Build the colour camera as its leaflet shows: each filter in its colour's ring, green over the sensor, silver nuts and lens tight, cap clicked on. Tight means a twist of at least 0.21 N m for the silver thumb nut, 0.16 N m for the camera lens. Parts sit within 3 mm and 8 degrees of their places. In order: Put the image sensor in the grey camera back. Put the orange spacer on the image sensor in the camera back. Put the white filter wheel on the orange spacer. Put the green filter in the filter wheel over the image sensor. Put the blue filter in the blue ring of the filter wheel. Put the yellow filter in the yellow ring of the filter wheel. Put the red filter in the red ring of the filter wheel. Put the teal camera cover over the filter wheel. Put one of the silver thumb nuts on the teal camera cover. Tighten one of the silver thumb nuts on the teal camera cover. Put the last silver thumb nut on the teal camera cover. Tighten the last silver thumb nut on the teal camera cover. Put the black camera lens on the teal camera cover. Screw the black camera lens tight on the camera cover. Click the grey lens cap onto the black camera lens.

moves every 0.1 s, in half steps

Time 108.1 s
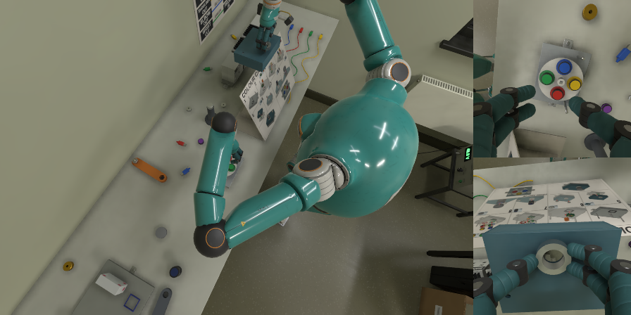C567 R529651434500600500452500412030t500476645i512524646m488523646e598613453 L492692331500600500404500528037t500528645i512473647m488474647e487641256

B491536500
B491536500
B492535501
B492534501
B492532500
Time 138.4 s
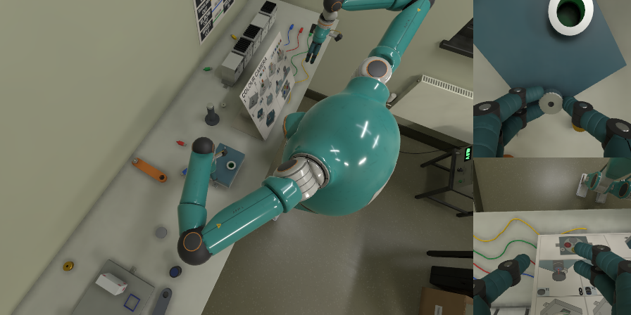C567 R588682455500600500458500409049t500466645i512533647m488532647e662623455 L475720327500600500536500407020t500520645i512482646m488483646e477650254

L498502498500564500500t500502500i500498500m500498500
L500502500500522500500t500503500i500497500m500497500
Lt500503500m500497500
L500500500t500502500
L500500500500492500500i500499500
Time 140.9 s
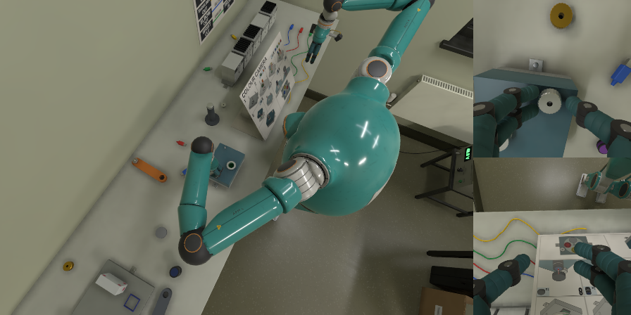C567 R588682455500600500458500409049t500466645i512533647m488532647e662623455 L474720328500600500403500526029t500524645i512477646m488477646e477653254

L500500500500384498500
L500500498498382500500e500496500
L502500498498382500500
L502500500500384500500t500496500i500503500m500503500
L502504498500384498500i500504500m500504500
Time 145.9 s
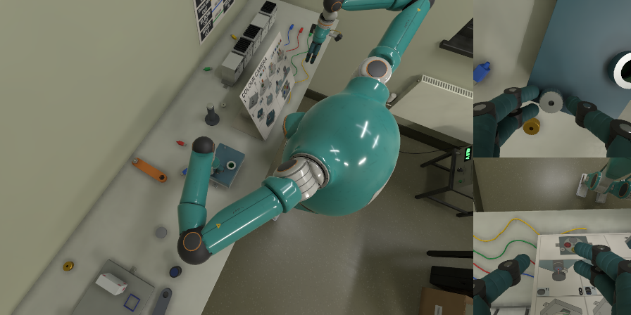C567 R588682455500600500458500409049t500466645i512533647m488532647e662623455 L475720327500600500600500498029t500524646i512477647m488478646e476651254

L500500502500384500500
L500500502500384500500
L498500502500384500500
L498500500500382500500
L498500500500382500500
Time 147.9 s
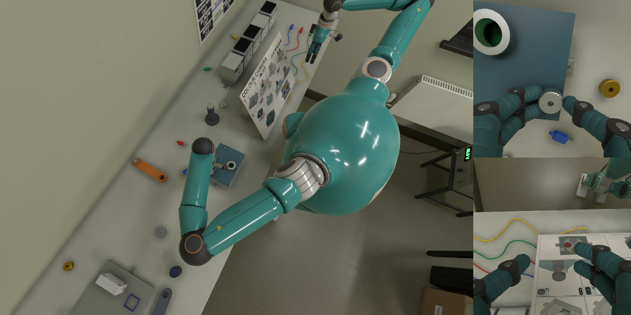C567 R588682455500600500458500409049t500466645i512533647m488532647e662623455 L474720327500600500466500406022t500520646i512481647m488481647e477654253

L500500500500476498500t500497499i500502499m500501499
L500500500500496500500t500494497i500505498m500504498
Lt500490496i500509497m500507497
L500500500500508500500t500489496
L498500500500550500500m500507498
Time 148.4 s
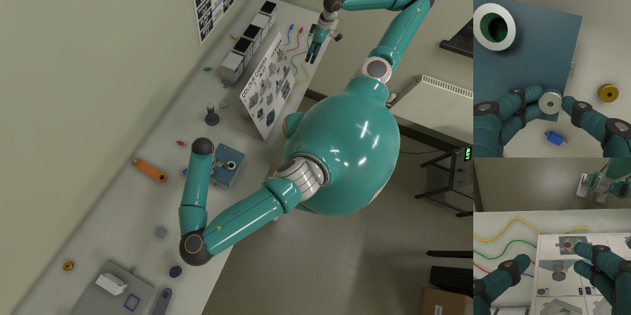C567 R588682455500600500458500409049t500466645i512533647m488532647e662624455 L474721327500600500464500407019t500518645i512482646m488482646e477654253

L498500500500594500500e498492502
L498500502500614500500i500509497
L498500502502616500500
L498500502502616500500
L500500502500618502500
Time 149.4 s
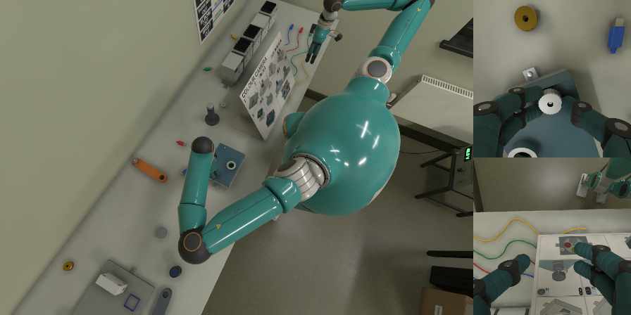C567 R588682455500600500458500409049t500466645i512533647m488532647e662623455 L474721328500600500445500584019t500518645i512482646m488482646e476653254

L500500500502618500500
L502500500502618500500e500490500
L502500500500616502500
L500500500500616502500
L500500498502618500500
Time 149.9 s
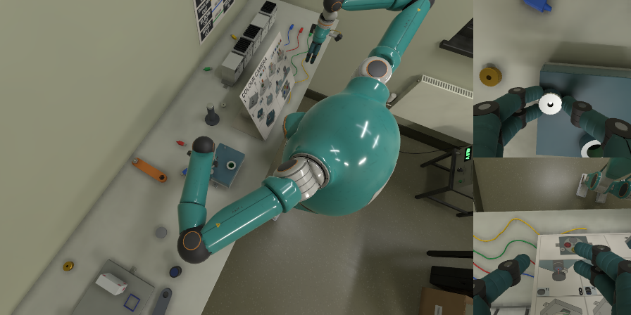C567 R588682455500600500458500409049t500466645i512533647m488532647e662623455 L475721328500600500551500586019t500518645i512482646m488482646e476652254

L500500498502618500500
L500500498500616500500
L500500498500616500500
L500500498502616500500
L500500498502618500500
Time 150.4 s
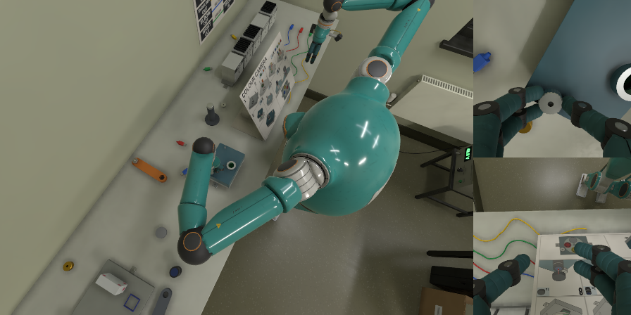C567 R588682455500600500458500409049t500466645i512533647m488532647e662623455 L475721327500600500600500491019t500519645i512482646m488483646e477651254

L498500498500618500500
L498500498500616500500
L498500498500616500500t500492497i500506498m500505499e500490500
L498500500500618500500t500497499i500502499m500502499
L498500500500610500500t500501500i500499500m500499500
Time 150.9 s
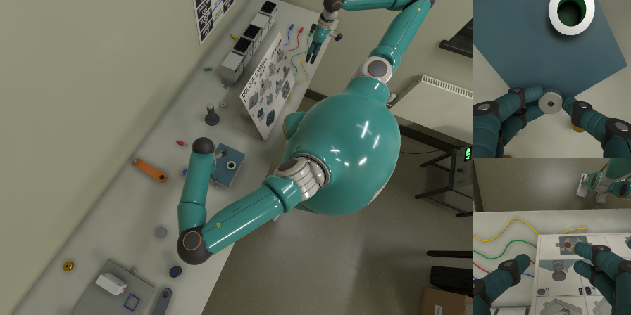C567 R588682455500600500458500409049t500466645i512533647m488532647e662623454 L475721327500600500536500407020t500519645i512481646m488482646e476649254

L498500500502566500500t500502500i500498500m500498500
L500500500500522500500t500503500i500497500m500496500
L500500500500504500500t500503500i500497500
hold
hold
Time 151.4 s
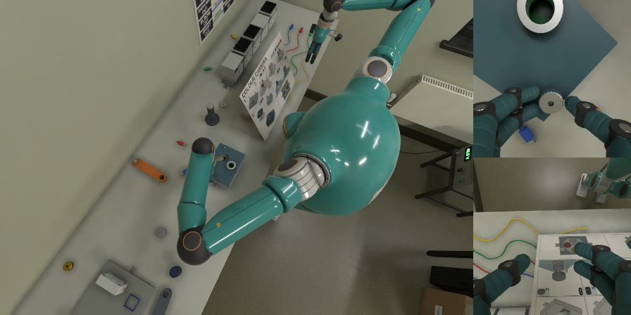C567 R588682455500600500458500409049t500466645i512533647m488532647e662623455 L475721327500600500517500402028t500523646i512478646m488478646e477649254

L502498500500450500500t500501500m500499500
L502496500500400500500
L502496500498384500500
L500500502498384498500
L500502502500384500500
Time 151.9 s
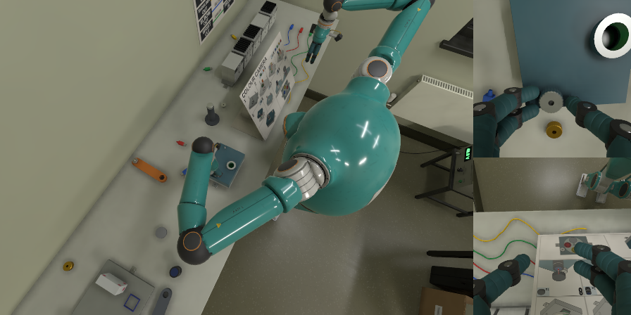C567 R588682455500600500458500409049t500466645i512533647m488532647e662623455 L475720327500600500589500455029t500524646i512477647m488478646e476650254

L500500502500384500500
L500500502500384500500e498498502
L500500502498384500500
L500500502498382500500
L498498502500382500500
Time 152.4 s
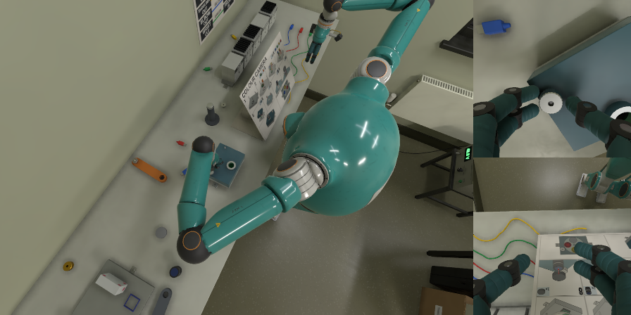C567 R588682455500600500458500409049t500466645i512533647m488532647e662624455 L475720328500600500579500561029t500524646i512477647m488478646e476651254

L500500500500384500500
L500500500500384500500
L498500500500382500500
L496500500500382500500
L498500500498384500500
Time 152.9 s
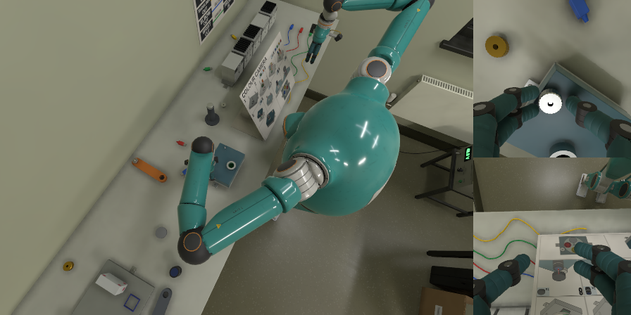C567 R588682455500600500458500409049t500466645i512533647m488532647e662624455 L474720328500600500480500598029t500524646i512477647m488478646e476652254

L500500500498384498500
L498500498500382500500e502496498
L498500498498384500500
L500500498498384500500
L500502498500382500500
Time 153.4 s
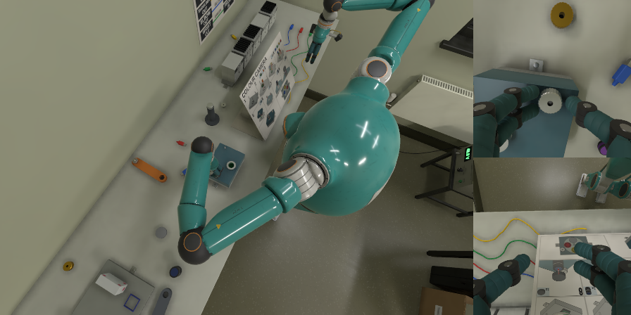C567 R588682455500600500458500409049t500466645i512533647m488532647e662624455 L474720328500600500403500525029t500524646i512477647m488478646e476652254

L500500498500384500500
L500500498500384500500
L502500498498382498500e500498500
L502500500498382498500t500496500i500504500m500503500
L500502500500384500500t500495500i500505500m500504500
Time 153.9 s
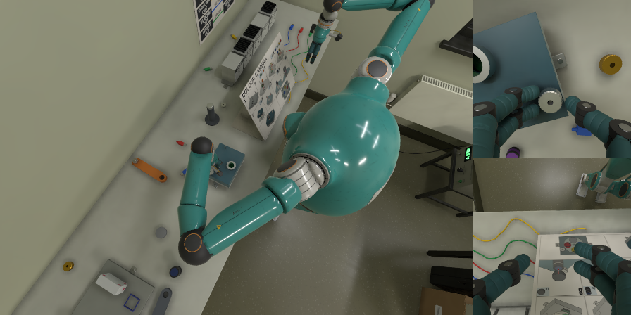C567 R588682455500600500458500409049t500466645i512533647m488532647e662623454 L474720327500600500435500424026t500522646i512479647m488479646e477652254

L502504500500392500500t500495500
L502502498500432500500t500495500i500505500m500504500
Lt500499500i500499500m500504500
Lt500497499i500502499m500501500
Lt500493497i500505498m500504498
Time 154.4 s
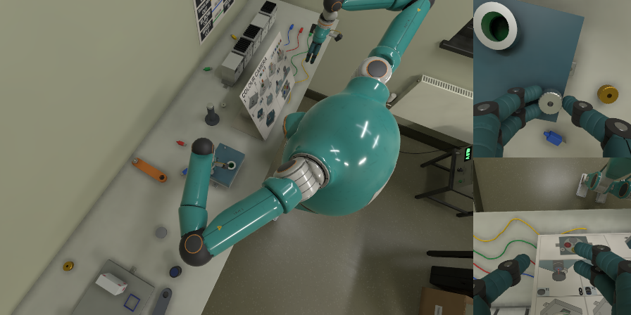C567 R588682455500600500458500409049t500466645i512533647m488532647e662623455 L474721327500600500471500404021t500519646i512481647m488481647e477653253

L498500500500508500500t500491497i500507498m500505498
L498500500500550500500t500492497
L498500502500594500500i500507498
L498500502500612500500
L498500502500616500500i500508498m500505499
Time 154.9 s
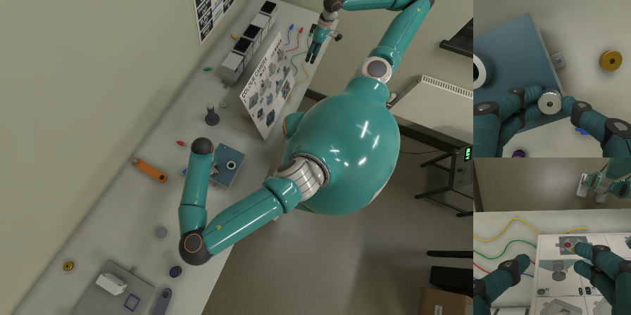C567 R588682455500600500458500409049t500466645i512533647m488532647e662623455 L474721327500600500416500446020t500518645i512481647m488481646e477653253

L500500502502618500500t500491497m500506498
L500500502502616500500t500490496i500509497m500507497
L500500502502616502500m500508498e498490504
L500500502500618502500i500509497m500507498
L500500502500618500500
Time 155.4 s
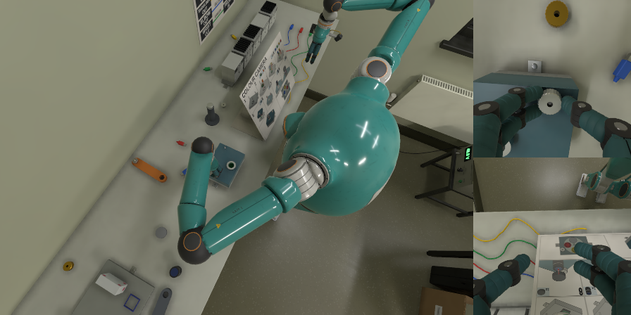C567 R588682455500600500458500409049t500466645i512533647m488532647e662624455 L474721328500600500415500552019t500518645i512482646m488482646e476652254

L502500502500616500500
L502500500502616500500
L502500500502618500500
L502500500500618500500
L502500500500616500500
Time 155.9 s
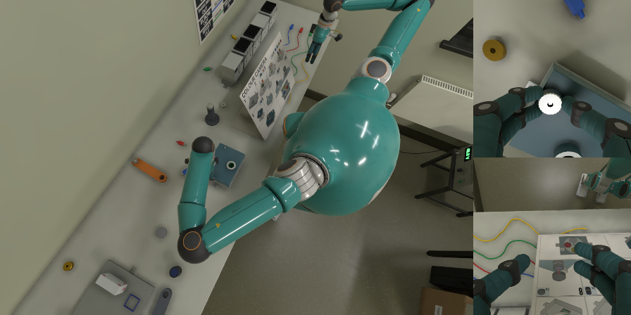C567 R588682455500600500458500409049t500466645i512533647m488532647e662624455 L475721328500600500510500600019t500518645i512482646m488482646e476652254

L502500500502616500500
L502500498502616500500
L500500498502618500500
L500500498502618500500t500491497i500508498m500505498
L500500498500616500500t500490497i500508498m500506498e500490498
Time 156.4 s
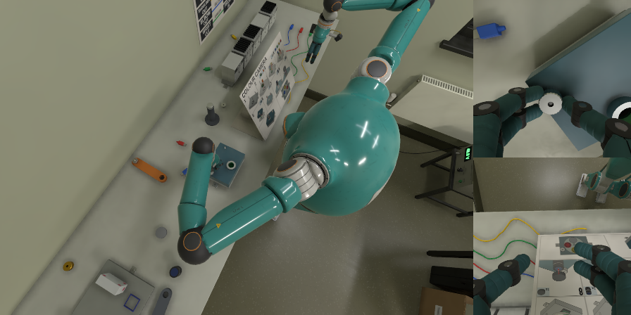C567 R588682455500600500458500409049t500466645i512533647m488532647e662624455 L475721328500600500594500535019t500519645i512482646m488483646e476651254

L500500498500616500500t500489496
L500500498502618500500
L500500498502618500500
L498500498500616500500
L498500498500618500500t500492497i500506498m500505498
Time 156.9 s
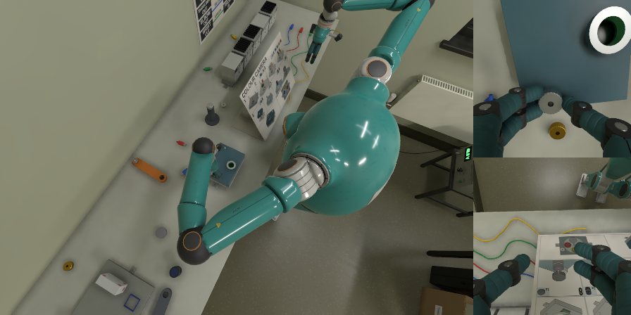C567 R588682455500600500458500409049t500466645i512533647m488532647e662623455 L475721327500600500573500431019t500519645i512482646m488483646e476650254

L498500498500618500500t500497499i500502499m500502499
L498500498502608500500t500501500i500499500m500499500
L498500500502568500500t500502500i500498500m500498500
Lt500503500i500497500m500497500
Lt500503500i500497500m500497500
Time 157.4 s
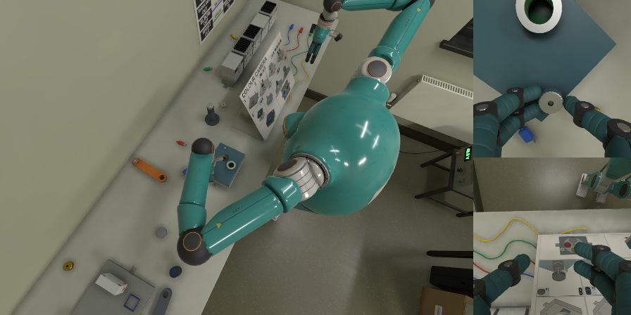C567 R588682455500600500458500409049t500466645i512533647m488532647e662623455 L475721327500600500518500402025t500522646i512479647m488480646e477649254

hold
L500500500500492500500m500499500
L502498500498452500500
L502496500498408500500
L500498502500388500500e500494500
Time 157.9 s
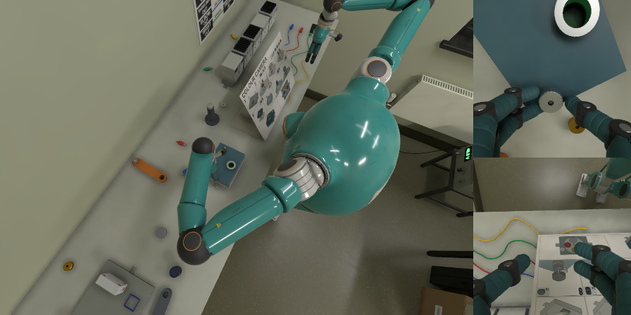C567 R588682455500600500458500409049t500466645i512533647m488532647e662623455 L475720327500600500561500420028t500523646i512477647m488478646e477650254

L500500502500386500500m500499500
L500500502498386500500t500501500
L502500502498384500500
L500500502500384500500
L500500500500386500500
